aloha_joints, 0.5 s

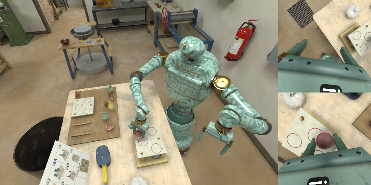R joints 99 5 -95 62 108 -89 72, 628 -6 927, 24 6 -97, 22 -97 -1, 57. L joints 74 67 -34 116 132 -138 97, 479 374 1081, 35 2 -94, 9 -100 1, 110. Torso joints 278. Base. Camera 961 347 1828, -49 -49 -72, -69 72 -3
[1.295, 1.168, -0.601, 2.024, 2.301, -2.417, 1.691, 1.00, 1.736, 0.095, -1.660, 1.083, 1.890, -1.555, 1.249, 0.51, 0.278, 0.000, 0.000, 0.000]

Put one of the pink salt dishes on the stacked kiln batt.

[1.293, 1.168, -0.598, 2.024, 2.300, -2.415, 1.688, 1.00, 1.715, -0.066, -1.639, 0.874, 1.879, -1.553, 1.198, 0.46, 0.278, 0.000, 0.000, 0.000]
